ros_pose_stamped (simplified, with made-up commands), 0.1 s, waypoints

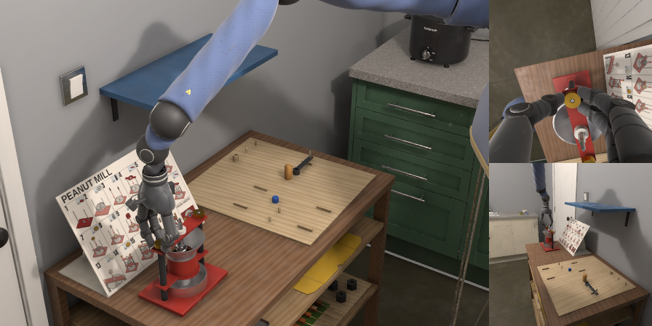R 944 -7 1007, 0 0 -100, 64 -77 0, 21, tips 0 -21 178, 15 21 178, -15 24 179. Base. Camera 715 1521 2129, 1 -86 -51, -100 0 -1
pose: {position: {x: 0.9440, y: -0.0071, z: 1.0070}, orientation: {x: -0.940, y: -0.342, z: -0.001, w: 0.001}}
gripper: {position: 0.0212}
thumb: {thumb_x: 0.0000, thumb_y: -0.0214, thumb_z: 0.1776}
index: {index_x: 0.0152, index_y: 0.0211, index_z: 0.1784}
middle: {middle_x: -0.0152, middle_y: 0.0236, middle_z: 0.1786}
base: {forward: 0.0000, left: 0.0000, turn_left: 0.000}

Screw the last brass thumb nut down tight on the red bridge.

pose: {position: {x: 0.9452, y: -0.0068, z: 1.0066}, orientation: {x: -0.975, y: -0.221, z: 0.000, w: 0.001}}
gripper: {position: 0.0070}
thumb: {thumb_x: 0.0000, thumb_y: -0.0174, thumb_z: 0.1756}
index: {index_x: 0.0152, index_y: 0.0191, index_z: 0.1774}
middle: {middle_x: -0.0152, middle_y: 0.0176, middle_z: 0.1776}
